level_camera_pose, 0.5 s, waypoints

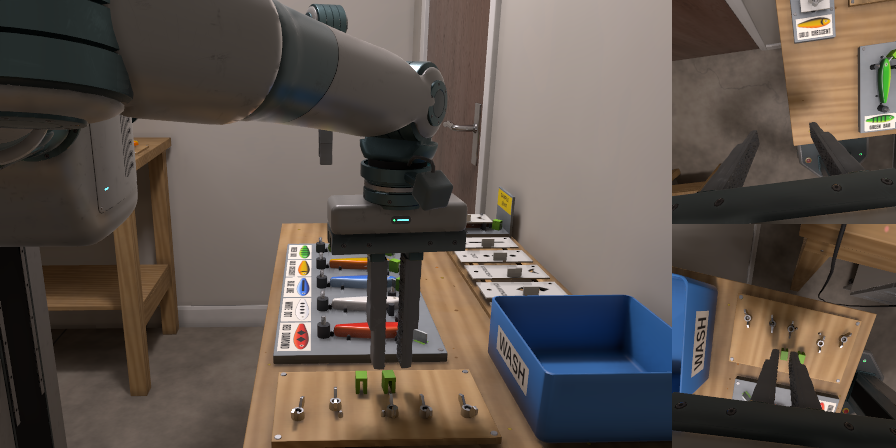R 59 306 560, 0 100 0, -99 0 -11, 16. L -21 215 1232, 0 100 0, 5 0 -100, 80. Base. Camera 350, 0 28 96, 100 0 0
R515576390500600500401500489016 L495554558500600500505500400080 B500500500

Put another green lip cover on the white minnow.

R514581390500600500401500486016
